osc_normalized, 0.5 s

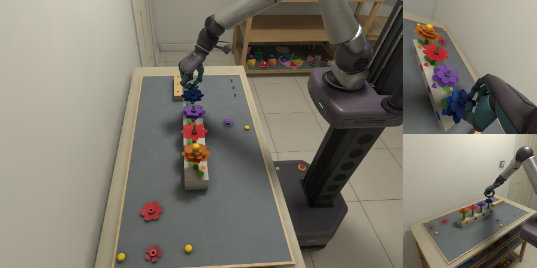R 614 -56 186, 0 1 -100, 84 55 0, 4, tips 17 33 106, 18 60 108, 6 43 67, -10 41 60, -21 41 54. Base. Camera 646 812 819, -6 -69 -72, -100 6 2

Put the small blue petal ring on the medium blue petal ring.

[0.000, 0.003, -0.076, 0.000, 0.000, 0.000, 0.98, 0.000, 0.000, 0.000, 0.000, 0.000, 0.000, 0.000, 0.000, 0.000, 0.000, 0.000, 0.000, 0.000, 0.000, 0.000, 0.000, 0.000, 0.000]
